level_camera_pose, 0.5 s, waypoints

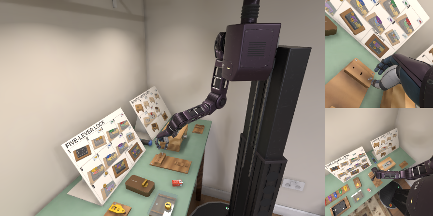R -9 578 869, 1 100 0, -94 1 35, 20, tips 12 23 105, 20 56 105, 5 56 105, -8 34 55, -18 33 50. Base. Camera 652, -1 37 93, 100 2 0
R498645467501600500406501535020t500500500i500500500m500500500r500500500l500500500 B500500500

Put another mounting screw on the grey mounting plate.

R498652467500600500406500535021l500500499
